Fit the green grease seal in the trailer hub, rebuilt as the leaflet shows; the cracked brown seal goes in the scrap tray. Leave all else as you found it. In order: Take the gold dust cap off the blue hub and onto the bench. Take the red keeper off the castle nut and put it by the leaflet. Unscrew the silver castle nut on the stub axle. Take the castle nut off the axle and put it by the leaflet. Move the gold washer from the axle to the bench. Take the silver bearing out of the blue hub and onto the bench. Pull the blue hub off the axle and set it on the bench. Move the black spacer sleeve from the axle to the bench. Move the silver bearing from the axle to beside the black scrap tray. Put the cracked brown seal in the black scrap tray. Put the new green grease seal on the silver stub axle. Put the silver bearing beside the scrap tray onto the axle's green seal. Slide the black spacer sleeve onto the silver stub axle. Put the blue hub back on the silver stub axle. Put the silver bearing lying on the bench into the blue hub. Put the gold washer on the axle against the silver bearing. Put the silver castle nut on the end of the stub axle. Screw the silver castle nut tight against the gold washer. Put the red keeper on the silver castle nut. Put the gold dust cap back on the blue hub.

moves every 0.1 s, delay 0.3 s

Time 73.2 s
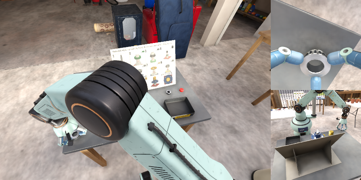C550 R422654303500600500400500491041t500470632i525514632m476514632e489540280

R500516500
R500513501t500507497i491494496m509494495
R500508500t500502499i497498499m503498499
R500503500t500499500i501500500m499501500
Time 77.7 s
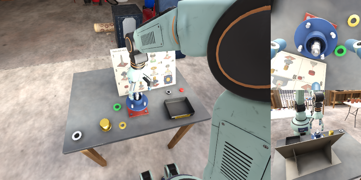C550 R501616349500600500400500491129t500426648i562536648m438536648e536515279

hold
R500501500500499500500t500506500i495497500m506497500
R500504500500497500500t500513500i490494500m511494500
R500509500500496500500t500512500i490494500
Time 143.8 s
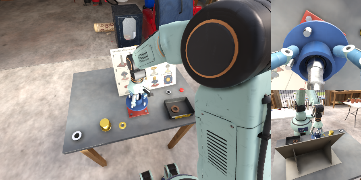C550 R500636349500600500403500476065t500460647i535520647m466520646e532520287

R500469500
R500480500
R500492500
hold
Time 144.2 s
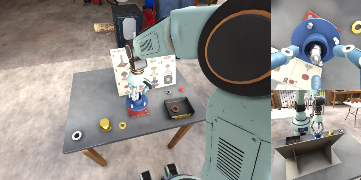C550 R500620349500600500403500476065t500460647i535520647m465520646e535515280

R500500500
hold
Rt500498500i502501500m498501501
Rt500488503i510506502m489506503
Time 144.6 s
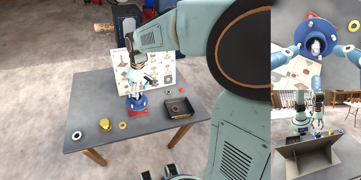C550 R500616349500600500403500476065t500460647i535520647m465520646e536515279

Rt500477503i523513503m477513503
Rt500466500i531518500m469518500
Rt500469497i527515497m473515497
Rm484509497
Ri507504498
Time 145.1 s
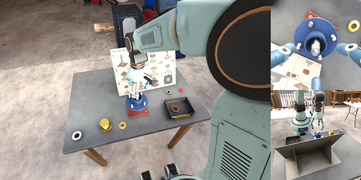C550 R500616349500600500403500476098t500444650i550529650m451529650e536515279

hold
hold
hold
R487502492t500513500i489494500m510494500
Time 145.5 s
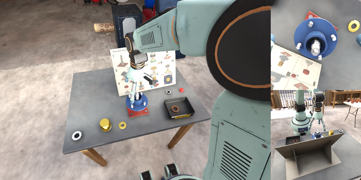C550 R500616349500600500403500476142t500418647i571541647m429541647e536515279

R473504484500501500500
R463506477t500512500i490495500m509495500
R457507473500502500500t500507499i491495499m508495499
R454507471t500506500i491495500m509495500
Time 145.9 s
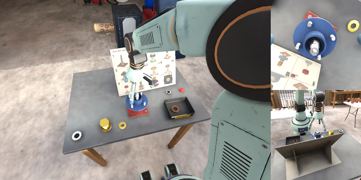C550 R495617346500600500403500477129t500428647i563536647m437536647e534515279

R454507471500502501500t500505500i491494500m509495500
R454507471499502501500t500506500i490494500m510495500
R454506472499502501500t500507500i490494500m510495500
R454507471500502501500t500508500i490494500m509495500
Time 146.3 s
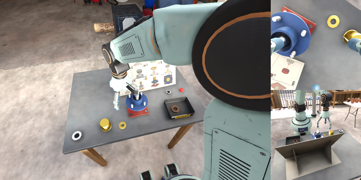C550 R475620333501600500402501480109t500436647i553531647m447531647e528516278

R454507471500502501500t500508500i490494498m510494499
R454507471499502501500t500508500i490494494m510494496
R454507472499502501500t500508500m510494492
R454507472t500508500i495497495m505497495
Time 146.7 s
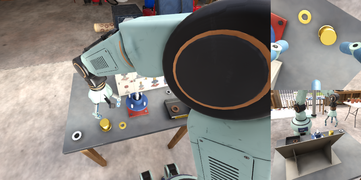C550 R458623322501600501402501482089t500443647i543525647m456526647e519519277

R454508472500502501500t500512494i498499497m503498496
R457512473500503501500t500507498i495497498m505497499
R461520475t500518497i480489491m520488490
R475534485499502501500t500503496i500501500m500500499
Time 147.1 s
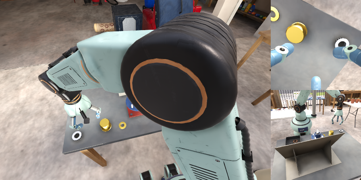C550 R438626310501600500401501485066t500453647i533519640m467519641e506524276

R489546494500503501500t500511496i490494496m509494496
R497544499500503501500t500495497i510505502m490506502
R500535500t500496499i508504502m492504502
R501519500
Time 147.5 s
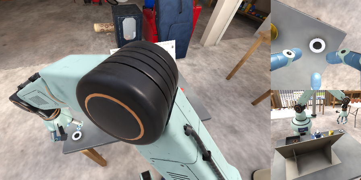C550 R424637301501600500401501489043t500467641i524514637m476514636e495533276

Rt500498499m495503502
R500500500500500500500t500500499
hold
hold
